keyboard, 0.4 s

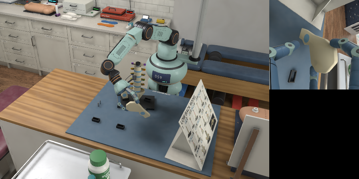R 23 863 1106, 61 59 -53, -51 -22 -83, 75, tips 0 -42 145, 41 21 145, -42 22 145. Base. Camera 1054, 2 57 82, 100 -3 0

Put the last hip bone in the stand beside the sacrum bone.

> d59 r3 w17 k7 q27 j11 x15 index -2 1 -2 middle 2 0 -2
